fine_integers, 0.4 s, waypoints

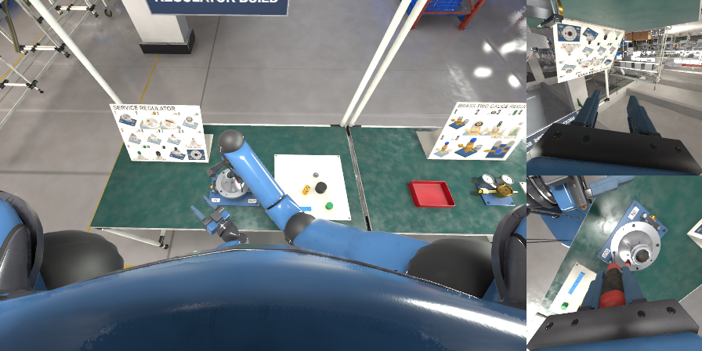R 440 102 239, 0 0 -100, 70 72 0, 30. L 347 258 176, 65 76 3, -75 63 22, 49. Base. Camera 93 1 942, 45 1 -89, 2 -100 0
43996,10157,23914,-11810,-29104,6,2987,34651,25757,17570,-5115,15199,8563,4852,0,0,0

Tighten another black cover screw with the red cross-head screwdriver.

44055,10343,23902,1812,-31357,8,79,34643,25731,17626,-5104,15163,8575,4852,7,12,-7
